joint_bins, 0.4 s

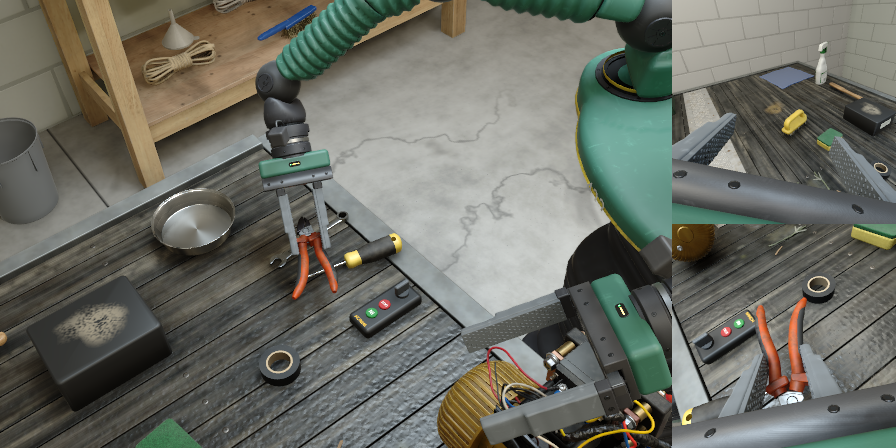R joints 16 69 5 63 40 68 53, 601 -148 807, -2 68 -73, 100 3 0, 39. L joints 39 -5 -3 147 116 48 19, 480 334 1102, 94 -5 -33, -15 -95 -28, 110. Torso joints 598. Base. Camera 632 698 1701, -6 -70 -71, -98 17 -8

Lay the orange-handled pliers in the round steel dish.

127 126 128 131 128 126 128 69 130 130 126 127 125 131 129 255 128 153 84 128
